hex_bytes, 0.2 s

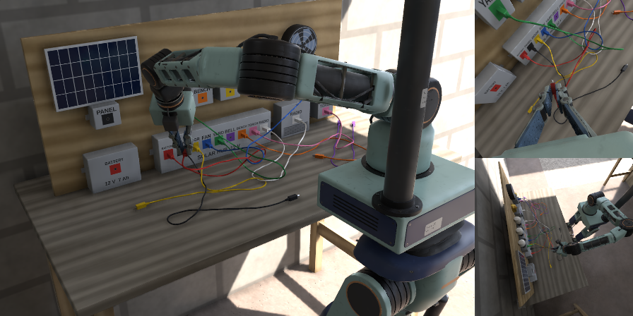R -153 514 1164, 6 87 49, 99 -1 -11, 11. Base. Camera 684, -1 43 90, 100 3 0

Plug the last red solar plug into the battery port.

78A5A281397B812565FFF800800800
